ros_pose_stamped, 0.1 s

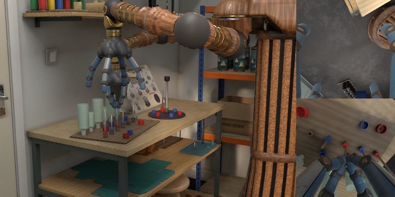R 650 33 966, 0 0 -100, 53 85 1, 1, tips 0 -8 179, 9 0 179, 0 12 180, -11 0 179. L 503 447 1135, 0 0 -100, 0 -100 0, 195, tips 0 110 179, 110 0 179, 0 -110 179, -110 0 179. Base. Camera -25 1847 1357, 27 -95 -18, -96 -27 0
right_pose: {position: {x: 0.6501, y: 0.0333, z: 0.9662}, orientation: {x: 0.278, y: 0.961, z: 0.003, w: 0.002}}
right_gripper: {position: 0.0010}
right_thumb: {thumb_x: 0.0000, thumb_y: -0.0082, thumb_z: 0.1793}
right_index: {index_x: 0.0092, index_y: -0.0004, index_z: 0.1792}
right_middle: {middle_x: -0.0004, middle_y: 0.0124, middle_z: 0.1795}
right_ring: {ring_x: -0.0110, ring_y: -0.0004, ring_z: 0.1791}
left_pose: {position: {x: 0.5029, y: 0.4468, z: 1.1349}, orientation: {x: 1.000, y: 0.000, z: -0.001, w: 0.000}}
left_gripper: {position: 0.1954}
left_thumb: {thumb_x: 0.0000, thumb_y: 0.1097, thumb_z: 0.1788}
left_index: {index_x: 0.1098, index_y: 0.0000, index_z: 0.1788}
left_middle: {middle_x: 0.0000, middle_y: -0.1097, middle_z: 0.1789}
left_ring: {ring_x: -0.1098, ring_y: 0.0000, ring_z: 0.1788}
base: {forward: 0.0000, left: 0.0000, turn_left: 0.000}

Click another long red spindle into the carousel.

right_pose: {position: {x: 0.6483, y: 0.0320, z: 0.9827}, orientation: {x: 0.278, y: 0.961, z: 0.003, w: 0.002}}
right_gripper: {position: 0.0000}
right_thumb: {thumb_x: 0.0000, thumb_y: 0.0058, thumb_z: 0.1711}
right_index: {index_x: -0.0114, index_y: -0.0002, index_z: 0.1660}
right_middle: {middle_x: -0.0004, middle_y: -0.0090, middle_z: 0.1661}
right_ring: {ring_x: 0.0090, ring_y: -0.0001, ring_z: 0.1667}
left_pose: {position: {x: 0.5028, y: 0.4466, z: 1.1350}, orientation: {x: 1.000, y: 0.000, z: -0.001, w: 0.000}}
